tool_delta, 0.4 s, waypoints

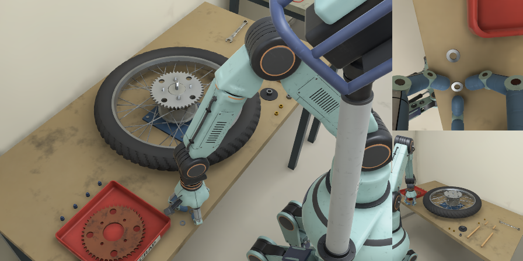R -19 1085 635, 0 100 0, -32 0 95, 26, tips 0 -21 132, 18 10 132, -18 11 132. Base. Camera 1083, -1 75 66, 100 1 0

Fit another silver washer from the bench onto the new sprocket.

R500500502499500501490t500506500i495497500m505497500 B500500500
